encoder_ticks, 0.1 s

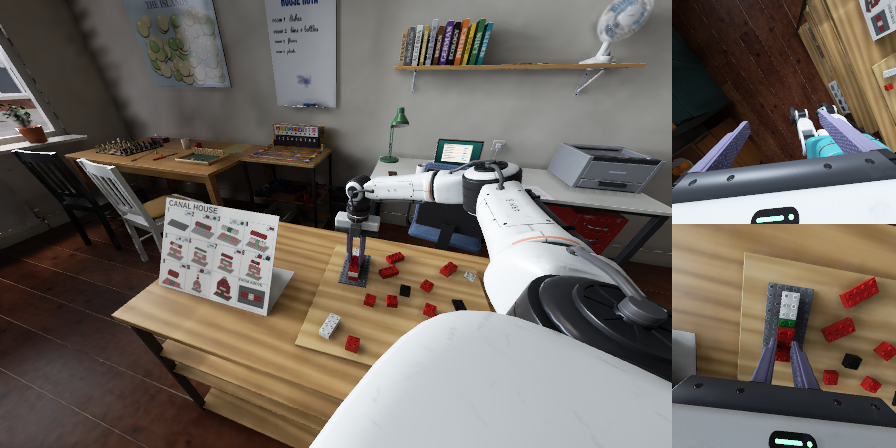R joints 92 73 -109 76 -85 73 66, 449 -541 88, 0 0 -100, -89 -45 0, 25. L joints -14 141 46 95 142 -102 38, 358 257 494, 0 0 -100, 0 -100 0, 128. Torso joints 390. Base. Head -49 33. Camera 128 -68 599, 55 -64 -55, -76 -65 0
3093,2876,805,2910,1079,2880,2795,25,1890,3648,2571,3124,3664,883,2484,128,390,0,0,2048,1487,2425

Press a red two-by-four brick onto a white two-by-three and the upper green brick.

3093,2876,805,2910,1079,2880,2794,41,1890,3648,2571,3124,3664,883,2485,128,390,0,0,2048,1488,2424
